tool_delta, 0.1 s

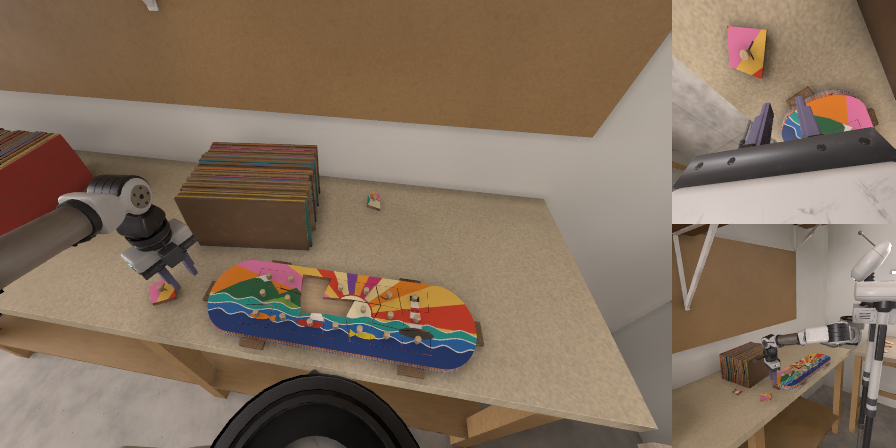R -327 519 330, 6 100 -4, 55 0 84, 32. Base. Head -10 47. Camera 594, 0 73 68, 100 0 0

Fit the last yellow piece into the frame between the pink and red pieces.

R538469509501506509500 B500500500 E501500
